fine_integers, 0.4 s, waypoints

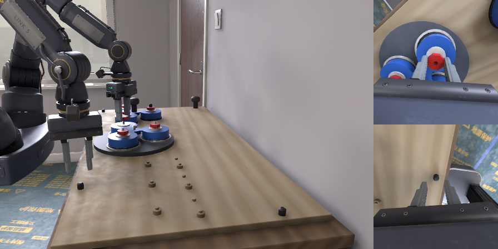R 330 -364 73, 0 0 -100, -97 -22 0, 35. L 429 19 94, 0 0 -100, 62 78 0, 33. Base. Camera 448 -1061 358, 18 95 -27, 98 -19 0
32997,-36357,7345,24532,-19568,-35,3464,42943,1905,9434,-10292,-29644,60,3250,0,0,0

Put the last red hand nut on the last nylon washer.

32995,-36363,7345,24459,-19718,-79,3465,42919,1865,8779,-4753,-31070,38,0,-33,-5,-2
